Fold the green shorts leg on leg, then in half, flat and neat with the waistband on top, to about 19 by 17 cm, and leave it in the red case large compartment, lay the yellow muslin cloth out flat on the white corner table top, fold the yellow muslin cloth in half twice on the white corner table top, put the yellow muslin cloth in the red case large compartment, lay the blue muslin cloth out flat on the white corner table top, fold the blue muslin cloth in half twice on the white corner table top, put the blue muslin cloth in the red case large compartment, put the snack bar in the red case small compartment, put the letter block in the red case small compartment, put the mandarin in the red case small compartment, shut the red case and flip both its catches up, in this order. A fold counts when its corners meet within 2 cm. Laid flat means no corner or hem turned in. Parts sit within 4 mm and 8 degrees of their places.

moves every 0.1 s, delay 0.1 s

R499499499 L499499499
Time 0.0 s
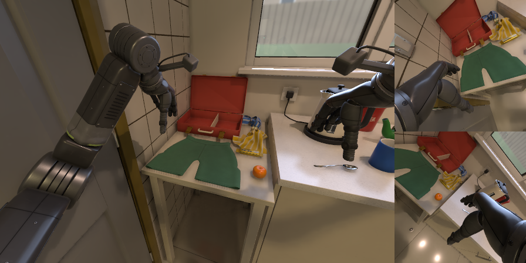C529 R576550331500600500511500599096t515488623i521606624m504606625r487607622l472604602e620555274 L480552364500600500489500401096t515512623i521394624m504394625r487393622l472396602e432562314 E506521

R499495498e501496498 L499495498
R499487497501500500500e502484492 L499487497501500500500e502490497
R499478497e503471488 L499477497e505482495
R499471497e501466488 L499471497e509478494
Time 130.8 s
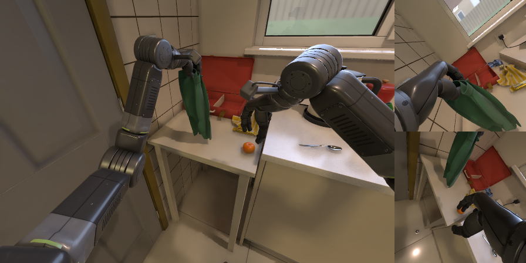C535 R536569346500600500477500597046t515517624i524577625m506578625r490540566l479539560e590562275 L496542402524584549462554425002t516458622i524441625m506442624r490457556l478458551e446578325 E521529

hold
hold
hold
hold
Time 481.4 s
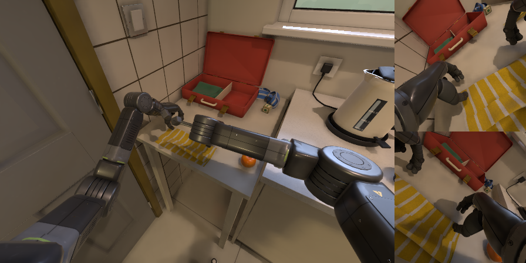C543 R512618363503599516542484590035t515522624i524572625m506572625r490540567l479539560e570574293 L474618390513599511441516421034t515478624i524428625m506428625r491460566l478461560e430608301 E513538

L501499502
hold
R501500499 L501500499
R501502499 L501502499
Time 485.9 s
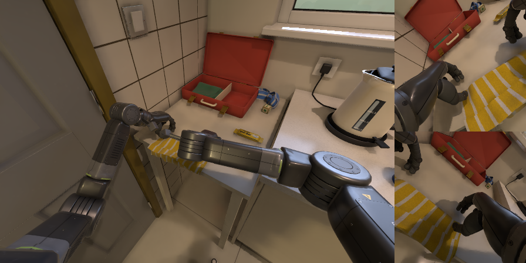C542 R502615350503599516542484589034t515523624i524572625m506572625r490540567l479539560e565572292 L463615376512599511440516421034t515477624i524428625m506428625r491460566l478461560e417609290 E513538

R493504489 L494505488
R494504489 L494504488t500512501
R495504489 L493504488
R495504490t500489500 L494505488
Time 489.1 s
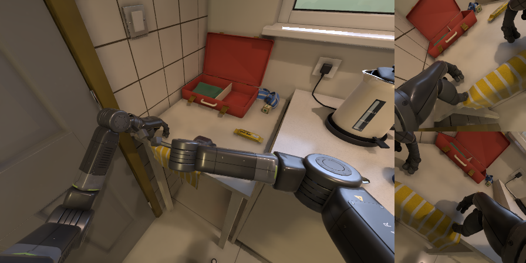C542 R498615343503599516542485589036t515521624i524572625m506572625r490540567l479539560e563574292 L458615368512599510440515421036t515480625i524428625m506428625r491460566l478461560e412611284 E513538

hold
R501501500t500499500 L502502501
R502501502 L503501502t500498499
R504501505 L505500505
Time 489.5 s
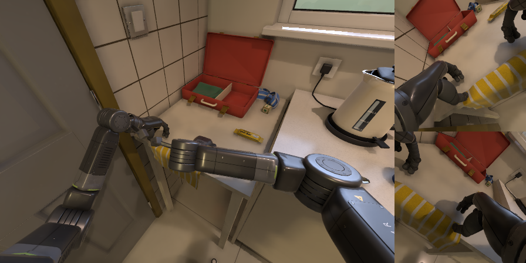C542 R498615343503599515542485589036t515521624i524572625m506572625r490540567l479539560e563574292 L458615368511599510440515421036t515479625i524428625m506428625r491460566l478461560e413611284 E513538

R506500507 L506500507
R507500509 L507499509t500499500
R508499510t500502500 L507499509
R508499510 L507499509
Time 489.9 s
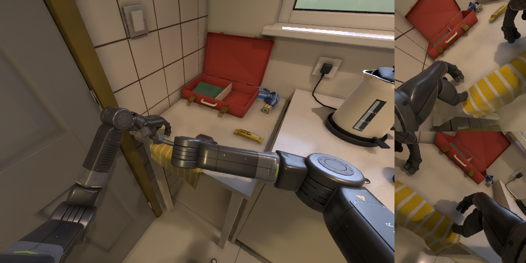C543 R502620346503599515542485590037t515519624i524572625m506572625r490540567l479539560e566579293 L462620372512599510441515421034t515478624i524428625m506428625r491460566l478461560e417616288 E513538

R507499510 L507498509
R507498509t500502500 L507498509
R507498509 L506499509t500500501
R507499509 L506499509
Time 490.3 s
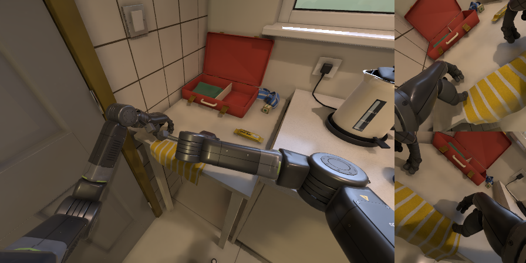C543 R505620350503599515542485590036t515521624i524572625m506572625r490540567l479539560e568578293 L464620376512599510441515421034t515478624i524428625m506428625r491460566l478461560e419614291 E513538

R506499509 L507499509
R507500509 L507500509
R507500510 L507500509t500500499
R507501510 L506499509
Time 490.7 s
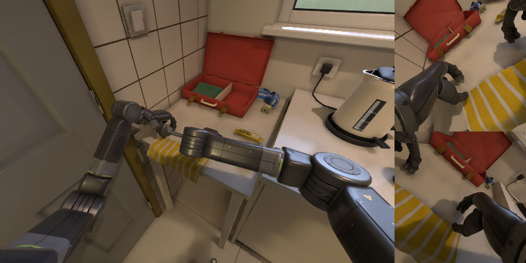C543 R507620355503599516542485590035t515522624i524572625m506572625r490540567l479539560e568578293 L467620380512599510441515421035t515479625i524428625m506428625r491460566l478461560e422613294 E513538

R507501509 L507499509
R507500509 L507498509
R507500509 L507498509t500499500
R507499509 L506499509
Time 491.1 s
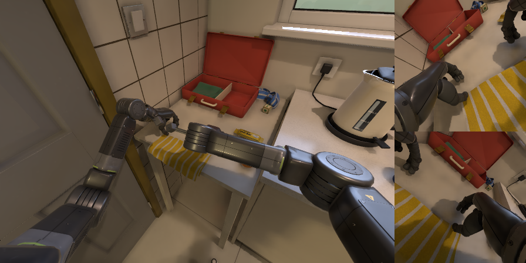C543 R509620359503599515542485590035t515522624i524572625m506572625r490540567l479539560e569577293 L469620384512599510441515421035t515479624i524428625m506428625r491460566l478461560e425611297 E513538

R507499509 L507499510
R507499509 L507500509
R507499509 L507500509
R507499509 L507500509
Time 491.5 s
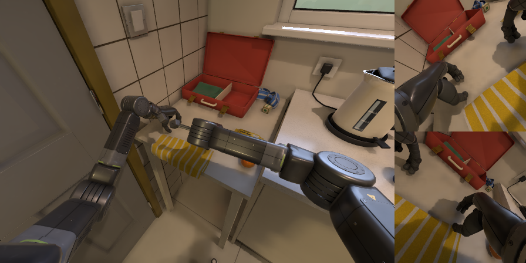C543 R512620363503599515542485590035t515522624i524572625m506572625r490540567l479539560e569577293 L472620388512599510441515421034t515478624i524428625m506428625r491460566l478461560e427609299 E513538

R507499509 L507501509t500501500
R507500509 L506500509
R507500509 L506500509
R507501510 L507499509t499499501
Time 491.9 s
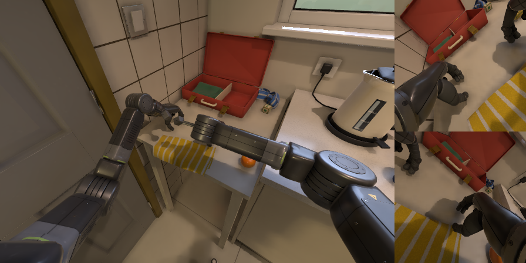C543 R514620367503599515542485590035t515522624i524572625m506572625r490540567l479539560e569577293 L474620392512599510441515421036t515479624i524428625m506428625r491460566l478461560e430607302 E513538

R506500510t499500500 L507499509
R507500509 L507499509t499498500
R506499508 L506500509
R506499506 L505499507t500498500
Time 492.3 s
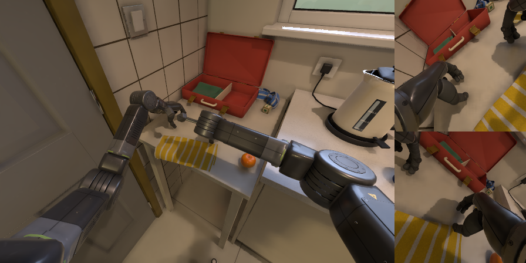C542 R515615370503599515542485589035t515522624i524572625m506572625r490540567l479539560e567571292 L475615395512599510440515421036t515479625i524428625m506428625r491460566l478461560e431598304 E513538

R504499504 L504499505
R503499502
hold
Rt501500500 L501499499
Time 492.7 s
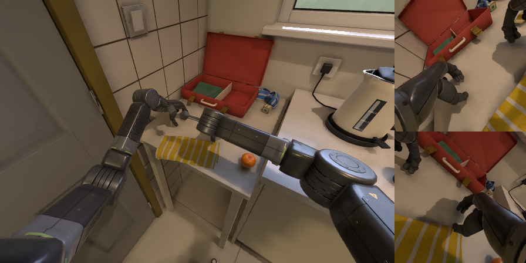C543 R518620373503599516542485590035t515522624i524572625m506572625r490540567l479539560e569576293 L477620398512599510441515421035t515479625i524428625m506428625r491460566l478461560e434603306 E513538

Lt500498499
hold
hold
R500497499 L500496499t500501500
R500494499 L500493499
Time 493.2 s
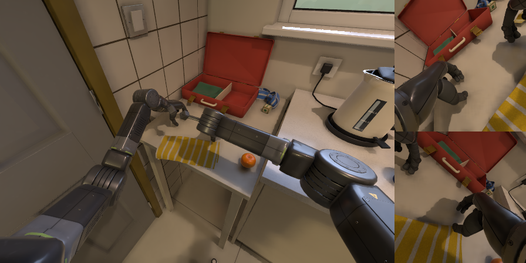C543 R518620373503599515542485590035t515521624i524572625m506572625r490540567l479539560e569576293 L478620398512599510441515421033t515477624i524428625m506428625r491460566l478461560e434603306 E513538

R500490498 L500489498
R499487497 L500486497
R500486497 L499485496
R500486496 L498486496
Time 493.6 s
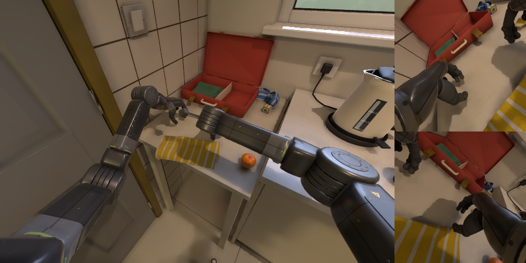C543 R517616372503599516542484590035t515521624i524572625m506572625r490540567l479539560e569574293 L477616397512599511441516421034t515478624i524428625m506428625r491460566l478461560e434602306 E513538

R500487494 L498488496
R500488492 L497488495
R501489491 L495489494
R501489490 L494489494
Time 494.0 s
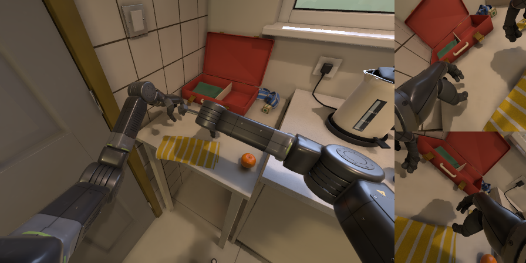C543 R517611370503599516542484590036t515521624i524572625m506572625r490540567l479539560e571573294 L476611396512599511441516421034t515478624i524428625m506428625r491460566l478461560e432601307 E513538

R500491491 L495492494
R500494493 L497493495
hold
R501498498
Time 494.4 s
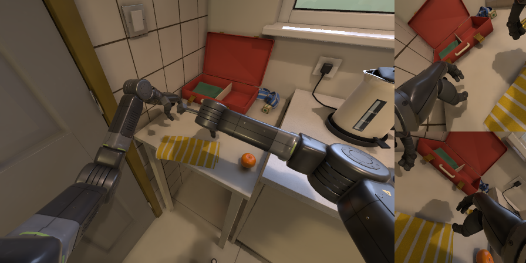C543 R517609367503599516542484590036t515521624i524572625m506572625r490540567l479539560e572572294 L474609394512599510441516421034t515478624i524428625m506428625r491460566l478461560e431601306 E513538

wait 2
L500498494
L499499488
L497500482
L496500478
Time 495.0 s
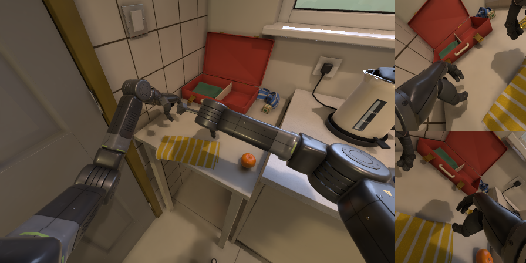C543 R517609367503599516542484590036t515521624i524572625m506572625r490540567l479539560e572572293 L474609391512599511441516421034t515478624i524428625m506428625r491460566l478461560e429603304 E513538

L496502478
L497503479
L497504481
L497505483
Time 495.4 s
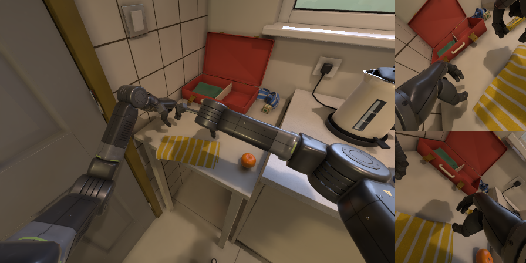C543 R517609367503599516542484590036t515521624i524572625m506572625r490540567l479539560e572572294 L472610383512599511441516421034t515478624i524428625m506428625r491460566l478461560e425608299 E513538

L497506485501501501500
L497507486
L497508488
L497509490
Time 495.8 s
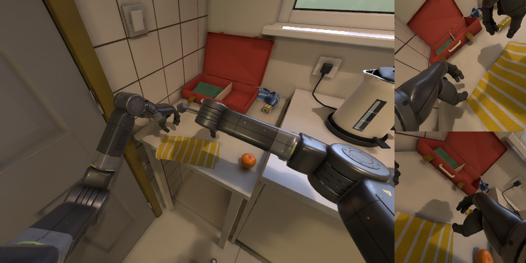C543 R517609367503599516542484590036t515521624i524572625m506572625r490540567l479539560e572572294 L470614378511599512440516422034t515478624i524428625m506428625r491460566l478461560e422612294 E513538

L498509493
L499508495
L500504497
L500501498
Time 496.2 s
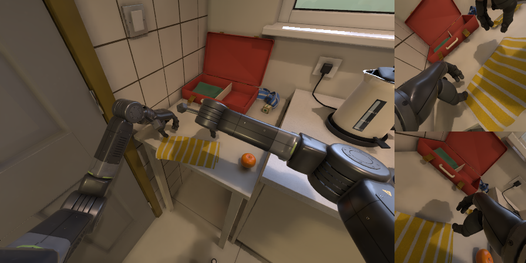C543 R517609367503599516542484590036t515521624i524572625m506572625r490540567l479539560e572572294 L469617376511599512440516422034t515478624i524428625m506428625r491460566l478461560e421614292 E513538

hold
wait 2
L501500499
L501501499
L501502499
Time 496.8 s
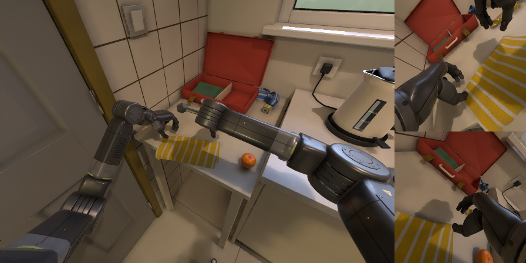C543 R517609367503599516542484590036t515521624i524572625m506572625r490540567l479539560e572572294 L469618375511599511440516422034t515478624i524428625m506428625r491460566l478461560e421614292 E513538

L501502499500499500500
L501502499
L501502499
L500502500
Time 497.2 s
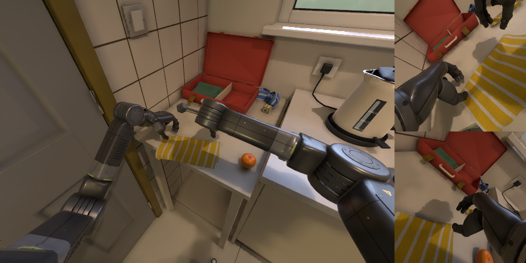C543 R517609367503599516542484590036t515521624i524572625m506572625r490540567l479539560e572572294 L469620375511599511441516421034t515478624i524428625m506428625r491460566l478461560e421615291 E513538

L500502500
L501502499
L501502499t500501500
L501499499
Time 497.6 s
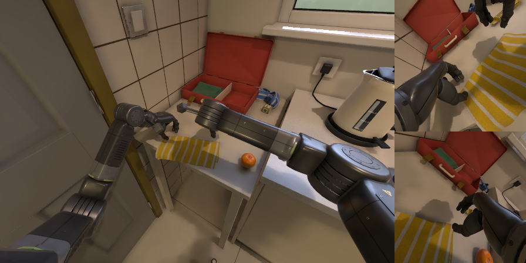C543 R517609367503599516542484590036t515521624i524572625m506572625r490540567l479539560e572572294 L469620376511599512441516421034t515478624i524428625m506428625r491460566l478461560e421615291 E513538

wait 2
Lt500501501
hold
L500499499
hold
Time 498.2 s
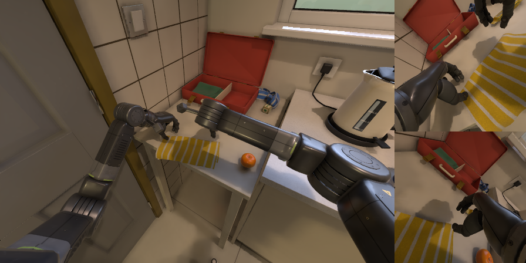C543 R517609367503599516542484590036t515521624i524572625m506572625r490540567l479539560e572572294 L469620376511599511441516421034t515478625i524428625m506428625r491460566l478461560e421615291 E513538

L500500499
L501501499
hold
hold
Lt500502500
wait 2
Lt500502500
hold
L501501500
L501501502
L502501504
L503501506
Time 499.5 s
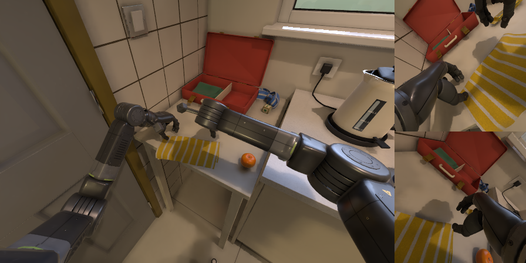C542 R515604366503599516542484589036t515521624i524572625m506572625r490540567l479539560e570567293 L468615376511599511440516421036t515480624i524428625m506428625r491460566l478461560e420609291 E513538

L504501508
L505501509t500499500
L505501510t500498500
L505501510500500500500
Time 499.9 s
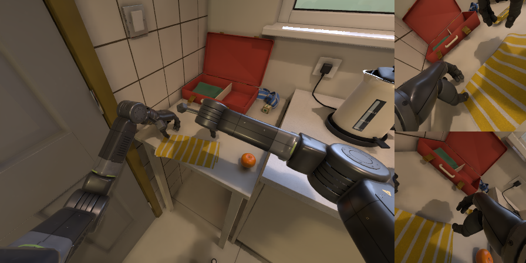C542 R515604367503599516542484589036t515521624i524572625m506572625r490540567l479539560e570567293 L469615379511599511440515421037t515480624i524428625m506428625r491460566l478461560e422607294 E513538

L505500509
L505500509t499498499
L505500509t499497499
L505500510
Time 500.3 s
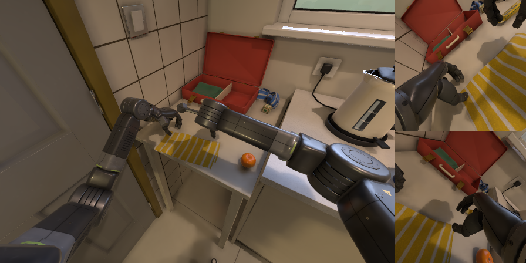C542 R515604366503599516542484589036t515521624i524572625m506572625r490540567l479539560e570567293 L470615383511599511440515421035t515479624i524428625m506428625r491460566l478461560e424605297 E513538

L505500510t500499500
L504499509
L504499509t500500501
L505500509
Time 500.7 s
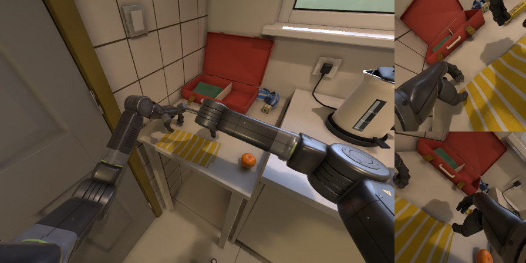C543 R517609367503599516542484590036t515521624i524572625m506572625r490540567l479539560e572572294 L474620388511599511441515421034t515478624i524428625m506428625r491460566l478461560e428609300 E513538

L505500509
L504501509
L503501508
L503501506
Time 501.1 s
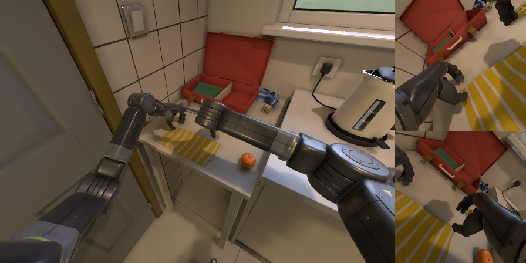C542 R515604366503599516542484589036t515521624i524572625m506572625r490540567l479539560e570567293 L473615391511599511440515421035t515478625i524428625m506428625r491460566l478461560e429601302 E513538

L502500503
hold
hold
hold
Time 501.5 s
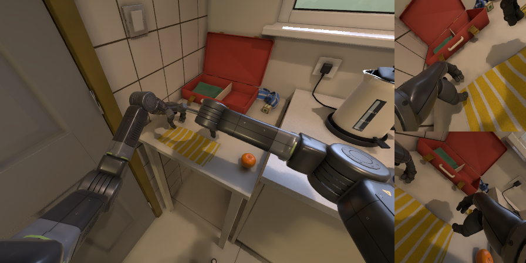C542 R515604366503599516542484589036t515521624i524572625m506572625r490540567l479539560e570567293 L474615393511599511440515421035t515478625i524428625m506428625r491460566l478461560e429600302 E513538

R498499494501500500500 L501501499
R496499489
R492500483502500499500
R489500480503500498500
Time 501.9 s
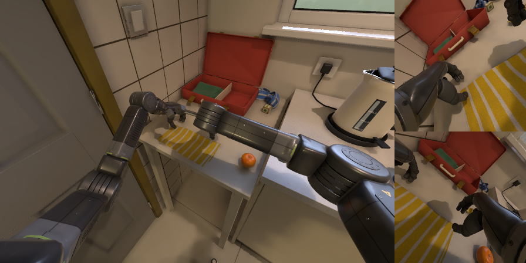C542 R514604363504598517542483589036t515521624i524572625m506572625r490540567l479539560e570568292 L474615393511599511440515421035t515478625i524428625m506428625r491460566l478461560e429600302 E513538

R487502477504499498500
R488503477504499498500
R489504478503499498500
R489503480503500499500e495503500
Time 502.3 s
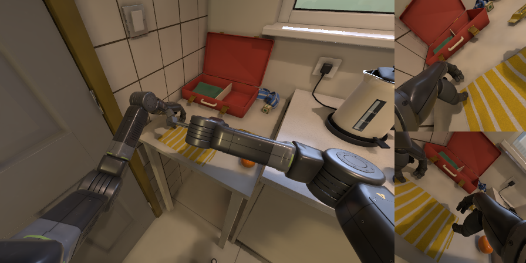C542 R508605354506597522540477589036t515521624i524572625m506572625r490540567l479539560e569570292 L474615393511599511440515421035t515478625i524428625m506428625r491460566l478461560e429600303 E513538

R489504480503500499500e495503500 Lt501499500
R489506481503499498500e494504500
R490509481
R490511483501500500500
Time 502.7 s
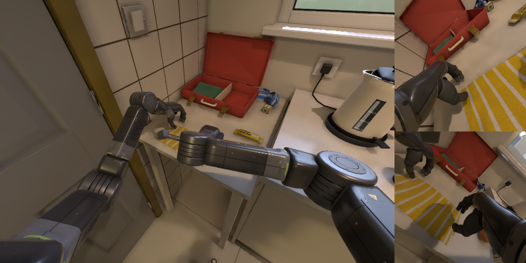C542 R503608346508596526539473588036t515521624i524572625m506572625r490540567l479539560e567572292 L474615393511599511440515421034t515478625i524428625m506428625r491460566l478461560e429600303 E513538

R494511488
R495509492
R498505495
Lt500500499
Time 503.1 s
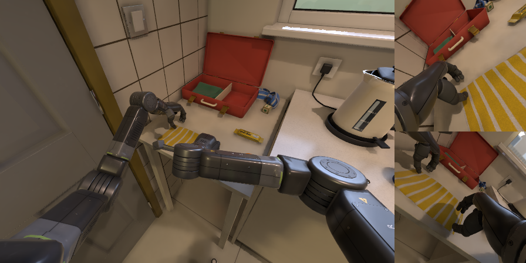C542 R501612344508596527540472588036t515521624i524572625m506572625r490540567l479539560e565575291 L474615393511599511440515421035t515478625i524428625m506428625r491460566l478461560e429600303 E513538

hold
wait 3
R501500499 Lt501499501
R501501499
R501502499
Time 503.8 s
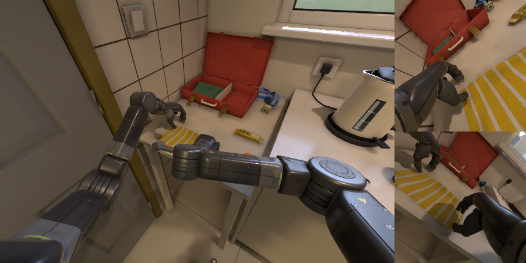C543 R503617344508596527539473588036t515521624i524572625m506572625r490540567l479539560e567581292 L476620394511599511441515421035t515478624i524428625m506428625r491460566l478461560e431606303 E513538

R501503499
R501504499500500499500
R501504499
R500503499
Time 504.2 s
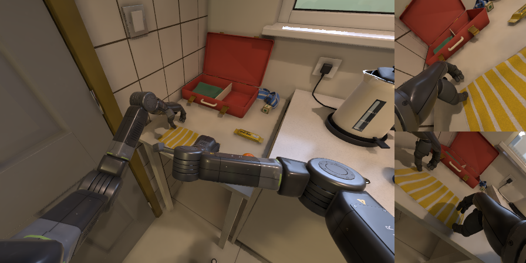C542 R502614344509596527539472588036t515521624i524572625m506572625r490540567l479539560e565576291 L474615393511599511440515421035t515478624i524428625m506428625r491460566l478461560e429600303 E513538

R500502500
R501499499 L501499499
R501499499
Lt501500500
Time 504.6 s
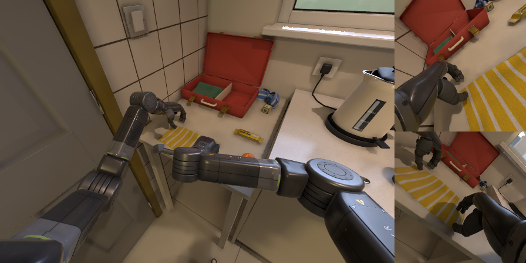C542 R502614344509596526539472588035t515522624i524572625m506572625r490540567l479539560e565576291 L474615393511599511440515421035t515478624i524428625m506428625r491460566l478461560e429600303 E513538

Rt499500500
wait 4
R501500500t500499500
R502500501
R503500502
R504499502
